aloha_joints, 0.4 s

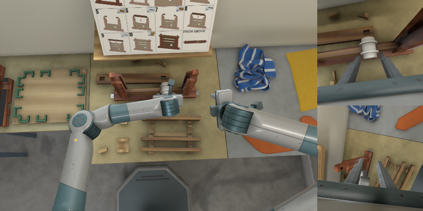R joints 131 53 -117 129 -91 76 159, 553 -279 310, 40 -4 -91, -91 -8 -40, 43. L joints 72 3 -80 92 -134 96 82, 651 -100 92, 43 1 -90, 0 -100 -1, 61. Torso joints 681. Base. Camera 363 -50 1110, 23 -1 -97, -4 -100 0
[1.254, 0.057, -1.404, 1.604, -2.335, 1.680, 1.435, 0.48, 2.281, 0.929, -2.042, 2.252, -1.596, 1.323, 2.775, 0.33, 0.681, 0.000, 0.000, 0.000]

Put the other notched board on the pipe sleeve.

[1.315, 0.083, -1.356, 1.694, -2.246, 1.709, 1.349, 0.48, 2.281, 0.928, -2.042, 2.252, -1.596, 1.323, 2.775, 0.33, 0.681, 0.000, 0.000, 0.000]
